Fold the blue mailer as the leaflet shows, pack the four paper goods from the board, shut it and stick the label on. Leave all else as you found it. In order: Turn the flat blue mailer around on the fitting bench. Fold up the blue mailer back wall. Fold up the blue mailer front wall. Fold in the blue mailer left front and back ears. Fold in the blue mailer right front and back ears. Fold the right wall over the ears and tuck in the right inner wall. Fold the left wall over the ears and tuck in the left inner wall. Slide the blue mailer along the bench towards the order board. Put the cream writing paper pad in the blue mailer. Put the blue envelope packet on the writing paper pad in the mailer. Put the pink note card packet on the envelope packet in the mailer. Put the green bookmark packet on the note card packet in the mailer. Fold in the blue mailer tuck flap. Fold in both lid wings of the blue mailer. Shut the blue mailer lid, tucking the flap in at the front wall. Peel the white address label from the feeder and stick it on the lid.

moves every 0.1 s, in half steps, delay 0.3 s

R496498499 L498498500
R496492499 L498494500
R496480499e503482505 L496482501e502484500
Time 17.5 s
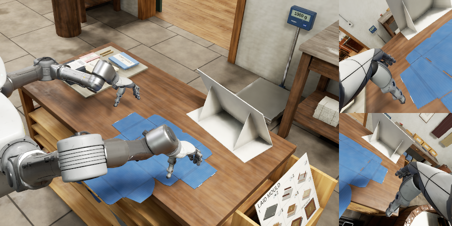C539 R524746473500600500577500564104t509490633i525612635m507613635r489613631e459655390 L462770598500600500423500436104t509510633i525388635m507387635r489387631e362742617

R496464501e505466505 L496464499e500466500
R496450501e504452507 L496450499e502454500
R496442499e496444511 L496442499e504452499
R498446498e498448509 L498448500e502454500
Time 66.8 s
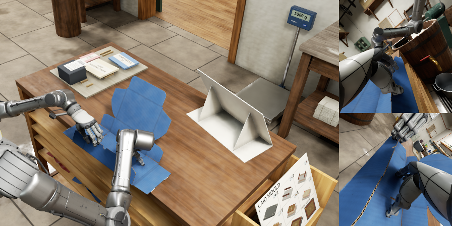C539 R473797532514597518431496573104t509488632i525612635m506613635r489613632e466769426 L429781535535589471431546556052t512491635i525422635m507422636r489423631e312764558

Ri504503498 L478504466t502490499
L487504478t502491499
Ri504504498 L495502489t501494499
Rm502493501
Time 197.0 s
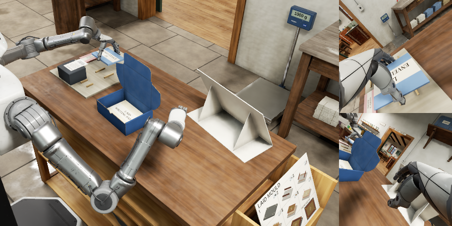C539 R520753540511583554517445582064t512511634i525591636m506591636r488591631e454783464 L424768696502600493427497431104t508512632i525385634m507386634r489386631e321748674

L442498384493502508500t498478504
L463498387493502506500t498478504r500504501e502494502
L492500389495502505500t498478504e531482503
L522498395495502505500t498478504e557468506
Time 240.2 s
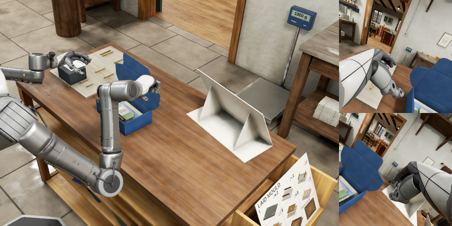C539 R488728559522590538546456577027t515529634i525572636m506572636r488573631e455764470 L406749640587550496487515402080t511497634i525401636m507400635r489401631e273747622

R441444611486524511500 L503500495t501496500i500504500m500505500
R449450612485522514500e488400630 L503500495t501496500i500504500m500505500r500504500
R472472617479516517500e505388597 L505500495t501496500i500504500m500505500r500504500
R501498616476510522500e517386568 L507500494t501496500i500504500m500505500r500505500
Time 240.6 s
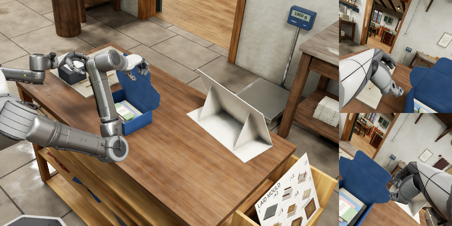C539 R475719583521594527561466572027t515529634i525572636m506572636r488573631e457752502 L407750640587550496487515402069t512492634i524407636m507407635r489407631e274748621

R522524608477504526500e508404554 L507500494t501496500i500505500m500504500r500504500
R528538590481500525500e504422538 L505500495t501496500i500505500m500504500r500504500
R519550551489500517500e503468514 L503500495t501496500i500505500m500504500r500504500
R509554514e502512491 L503500495t501496500i500505500m500505500r500505500
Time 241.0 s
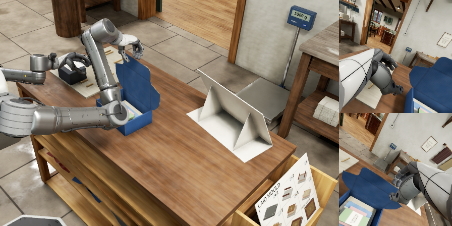C539 R468713607512599509573485567027t515529634i525572636m506572636r488573631e456730524 L407750640587550496487515402059t512487634i524412636m507413635r489413631e275749621

R503550495 L505498493t501496500i500504500m500504500
R501534494i500498500m500497500r500499500 L505498493t501496500i500505500m500504500r499504500
R501520496t501503501i500494500m500494500r500496500 L503502495t501496500m500504500r499504500
Rr500496500 L503502497498500500500t501496500i500504500m500504500r500505500
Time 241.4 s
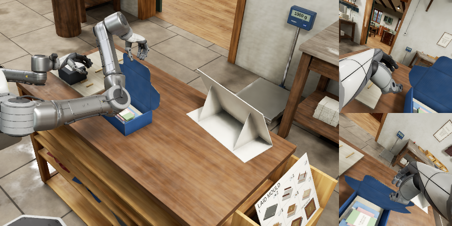C539 R471723620500600498574501567027t515529634i525572636m506572636r488573631e457721529 L408751640587550496487515402048t513482634i524418636m507419635r489418631e276750621

Rt501504501i500494500m500494500r500496500 L503500497t501496500i500504500m500504500r500504500
Rt501505500i500494500m500494500r500496500 L505498497t501497500i500504500m500504500r500504500
Rt501506500i500494500m500494500r500496500 L505500495t501497501
Rt501506500i500494500m501494500r500496500 Lt501497501
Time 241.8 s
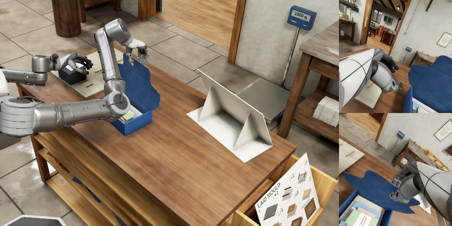C539 R471728619500600500574500567020t515531634i525568636m506567636r488570631e456724527 L409752639587550496487515402037t514477634i524424636m506424635r488423631e277750621

Rt501506500i500494500m501494500r500496500 Lt500499500i500502500m500501500
Rt501506500i500494500r500496500 Lt500498500i500501500
Rt501506499m500498499r500496500
Rt501509497i499495498m499496498r500494500
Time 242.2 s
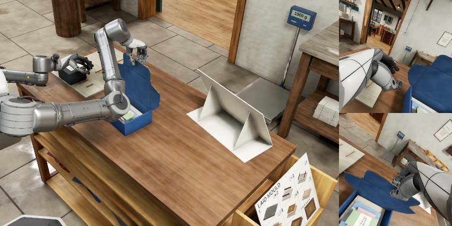C539 R471728619500600500574500567006t516538635i525560636m506560636r488565631e457725527 L410752639587550496487514402030t515473635i524427636m506428635r488427631e278751621

Rt502523490i497487493m499492495r500492500
Rt504535482i495480489m499488493r500492500
Rt505537480i495479489m499487493r500494497
Rt505537480r501492496
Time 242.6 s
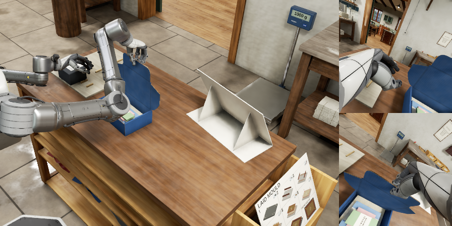C539 R471728619500600500574500567000t517541635i525556636m507557636r488559631e457724527 L410752639587550496487514402027t515471635i524429636m506428635r488427631e278751621

Rt505537480
Rt504536481r500494497
R499496494t504536481
R500494492t504536481 L501496494
Rt504536481
Rt504536481
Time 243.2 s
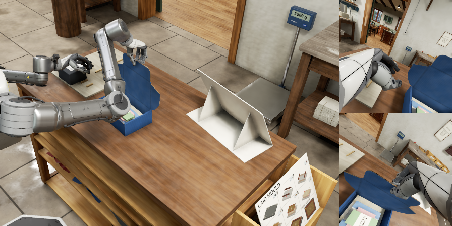C539 R471728619500600500574500567000t517543634i525555635m507556635r489556632e457725527 L410752639587550496487514402027t515471635i524429636m506428635r488427631e278751621

Rt504536481
Rt504536481m499488494
R497496495503500497500t504536481
R487498487510500490500t504536481
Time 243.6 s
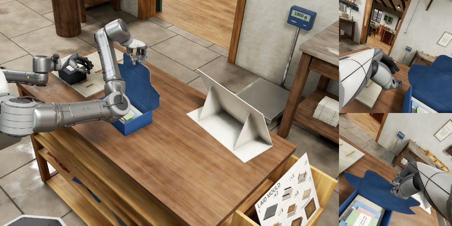C539 R472728619500600500574500567000t517543634i525556635m507556635r488556631e457725527 L410752638587550496487514402027t515471635i524429636m506428635r488427631e278751621

R476502475520500479500t504536481
R463510461532500466500t504536481 L499498496
R457518454540500456500t504536481r501493497
R458530456543502454500t504536481
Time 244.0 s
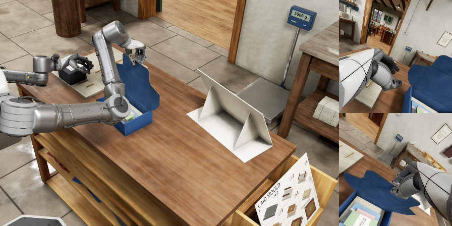C539 R470728618505600505574493567000t517543634i525555635m509556635r488556631e457727525 L410752638587550496487514402027t515471635i524429636m506428635r488427631e278751621

R466542465545502453500t504536481e498578418
R476554475545500451500t505536480r500494497
R488566484545500451500t505536480
R496576493543500454500t504535481e486560427
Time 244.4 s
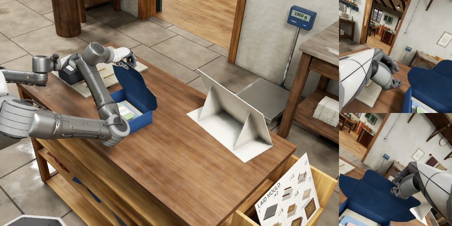C539 R463730611535588532565452559000t517543634i525556635m509556635r489557632e457742512 L410751638587550496487514402027t515471635i524429636m506428635r488427631e278751621

R499576496538500459500t503524490i496485494m497491496r500496498e489544443
R495558497525500472500t501507498i499497499m499498499r500500501
R491542496t500502499i500501500m500499500r500502501
R487530497497500503500t500502499m500499500
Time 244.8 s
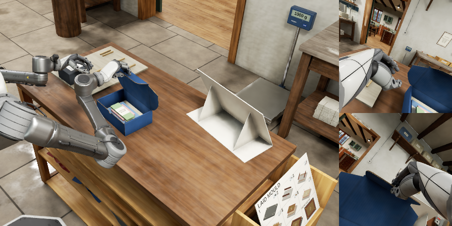C539 R460738608562555556541417537000t517543634i526556636m509558636r489556631e456755496 L410752638587550496487514402027t515471635i524429636m506428635r488427631e279751621

R483522498492498508500i500498499m500497499
R485520499492498508500i500498499r500500499
R492520500493500508500t501503498i500499499m500497498r500502499
R498522500t500500498i499504498m500501497r500506499
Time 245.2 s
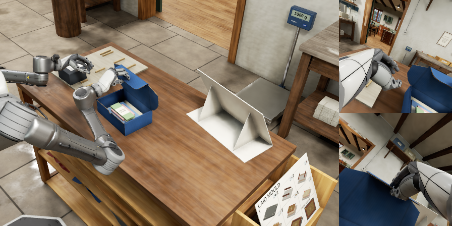C539 R457743607566546560534411531008t516538635i526561637m509563638r489559632e454760492 L411752638586550496487514402027t515471635i524429636m506428635r488427631e279751621

R500522502498500502500t501504498i499500498m499497497r500504499
R500522502t500500499i499502498m498498497r500505500
R500520502500500500500t500498499i499503499m498498497r500504500
R502520502t499494499i498506499m498500497r500507500
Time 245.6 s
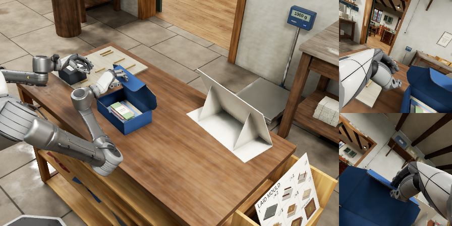C539 R456746606565549559536413533014t516536634i526565636m510568636r489563631e452761492 L410752638587550496487514402027t515471635i524429636m506428635r488427631e278751621

R504520501500500500500m498498498r500504500
R504520499500500498500t499493501i499507500m498500499r500506500
R506520499500500498500t499494501i500506501m498500499r500505500
R506522501500500500500t499492501i501507501m498503499r500508500
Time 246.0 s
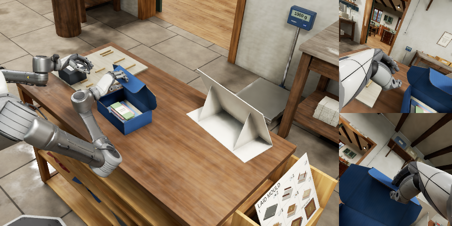C539 R455749607565547560535412532023t516532633i524570634m508573635r489570631e451762491 L410752638587550496487514402027t515471635i524429636m506428635r488427631e278751621

R508522500502500500500t499495500i501503501r500505500e500498500
R508522500502502498500t499494500i501504500m499502499r500506500e500496502
R511522504502502498500t499497500m500499499r500503500
R512524508t499495500i500505500m500502500r500505500
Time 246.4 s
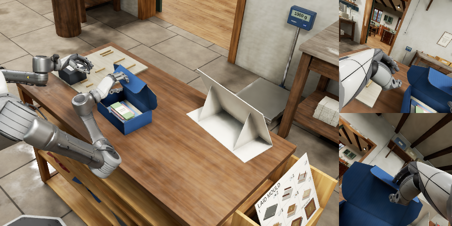C539 R455753607565546560534411531040t514523634i524579635m505581635r489578631e451763490 L410752638587550496487514402027t515471635i524429636m506428635r488427631e278751621

R514524509502500500500i500503500
R514522509t499497500i500504500m500501500r500504500
R511514506500500500500i500501500m501499500
R498498492497500503500
